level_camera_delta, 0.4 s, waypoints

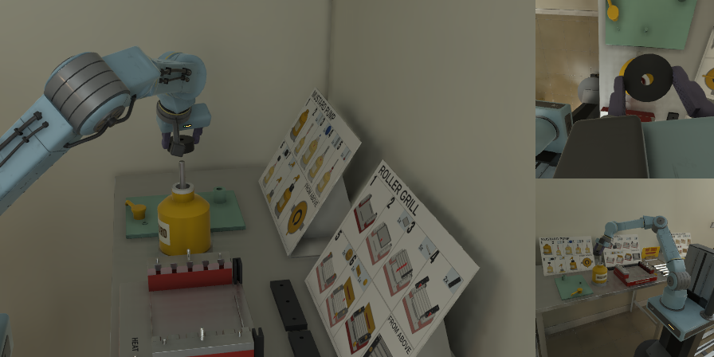R -204 523 1406, -21 86 45, 90 -1 43, 55. Base. Camera 784, 0 39 92, 100 -1 0

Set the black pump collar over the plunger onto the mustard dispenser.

R504507474499501501491 B500500500
